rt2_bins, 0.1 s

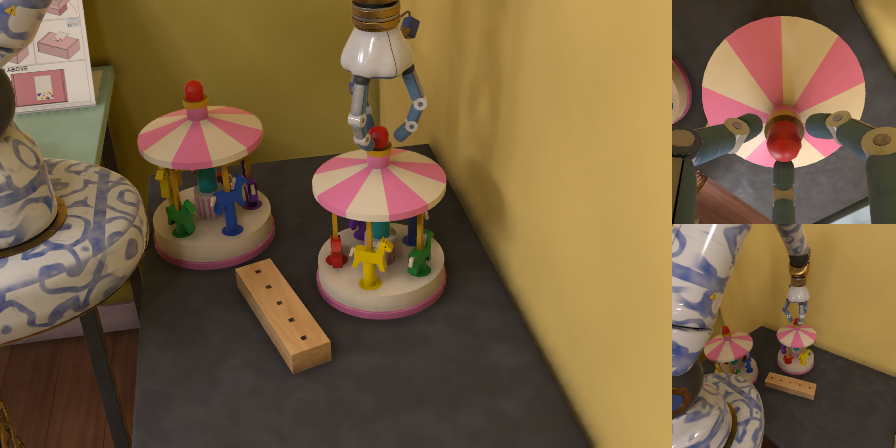R 553 45 244, 0 0 -100, 31 -95 0, 39, tips 0 -27 146, 24 14 146, -24 14 147. Base. Camera 339 -945 759, 12 83 -55, 98 -18 -4

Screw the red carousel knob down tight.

0 128 128 128 128 128 172 185 128 128 128 128 128 128 128 128 128 128 128 128
